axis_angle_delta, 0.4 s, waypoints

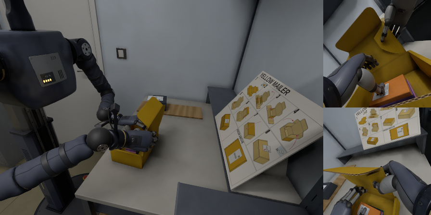R 532 9 166, -6 86 -50, 100 5 -3, 4, tips 15 40 122, 21 59 125, 4 58 124, -13 57 121, -27 59 110. L 475 87 84, 66 3 -75, -75 -3 -66, 62, tips 15 -9 121, 21 -85 125, 4 -86 125, -13 -85 122, -27 -87 109. Base. Camera 702 -479 564, -21 86 -47, 97 26 4

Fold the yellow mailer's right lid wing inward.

right position: 0.2 -0.5 -0.2; rotation: 0.02 0.82 -0.58 5.4; gripper: 0.4; thumb: 0.0 -0.1 0.0; index: 0.0 0.1 0.0; middle: 0.0 0.2 0.0; ring: 0.0 0.1 0.0; little: 0.0 0.1 0.0
left position: 0.1 0.0 -0.6; rotation: 0.10 0.86 0.49 0.2; gripper: 7.4; thumb: 0.3 1.2 0.0; index: 0.0 0.0 0.0; middle: 0.0 -0.1 0.0; ring: 0.0 0.0 0.0
base: 0.0 0.0 0.0
